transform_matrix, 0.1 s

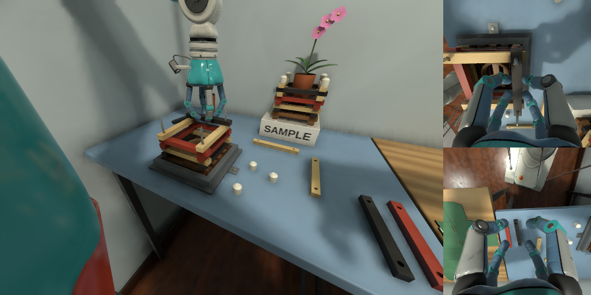R 301 -58 164, 1 0 -100, 50 86 1, 44, tips 0 -28 123, 28 0 123, 0 29 123, -28 0 123. L 372 352 107, -1 2 -100, 47 88 2, 26, tips 0 20 123, 20 0 123, 0 -19 123, -20 0 122. Base. Head 45 33. Camera 140 63 245, 59 59 -54, 71 -71 0
right matrix: -0.863 0.505 0.009 0.301 0.505 0.863 0.005 -0.058 -0.006 0.009 -1.000 0.164; gripper: 0.044; thumb: 0.000 -0.028 0.123; index: 0.028 0.000 0.123; middle: 0.000 0.029 0.123; ring: -0.028 0.000 0.123
left matrix: -0.881 0.474 -0.007 0.372 0.473 0.881 0.023 0.352 0.017 0.017 -1.000 0.107; gripper: 0.026; thumb: 0.000 0.020 0.123; index: 0.020 0.000 0.123; middle: 0.000 -0.019 0.123; ring: -0.020 0.000 0.122
base: 0.000 0.000 0.000
head: 0.786 0.575

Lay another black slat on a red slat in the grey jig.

right matrix: -0.863 0.505 0.009 0.301 0.505 0.863 0.005 -0.058 -0.005 0.009 -1.000 0.164; index: 0.029 0.000 0.123; ring: -0.029 0.000 0.123
left matrix: -0.880 0.474 -0.007 0.372 0.474 0.880 0.023 0.351 0.017 0.017 -1.000 0.107; gripper: 0.044; thumb: 0.000 0.029 0.123; index: 0.031 0.000 0.122; middle: 0.000 -0.030 0.123; ring: -0.031 0.000 0.122
